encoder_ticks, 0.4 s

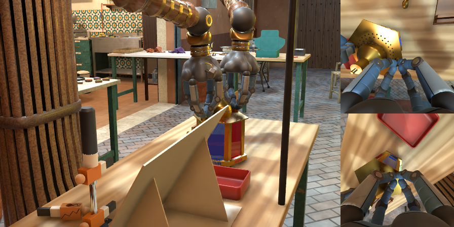R joints 29 76 -108 103 70 -71 -94, 607 -13 180, 4 8 -100, -99 12 -3, 9, tips 0 -15 179, 13 -3 178, 3 14 179, -16 2 180. L joints 37 81 -112 95 83 -66 12, 668 131 180, -4 -8 -100, -67 74 -4, 9, tips 0 14 178, 12 -2 178, 0 -15 179, -15 2 179. Torso joints 521. Base. Camera 1033 -1124 474, -43 87 -24, 90 44 -2
2383,2909,814,3223,2841,1241,979,9,0,-15,179,13,-3,178,3,14,179,-16,2,180,2465,2973,778,3125,2994,1295,2182,9,0,14,178,12,-2,178,0,-15,179,-15,2,179,521,0,0,2048

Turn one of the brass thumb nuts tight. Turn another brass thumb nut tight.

2402,2843,863,3220,2796,1179,1454,10,0,-15,180,15,3,179,-2,15,179,-13,-1,178,2457,2986,757,3120,3006,1318,1672,9,0,14,178,16,2,180,0,-14,179,-13,-1,178,520,0,0,2048
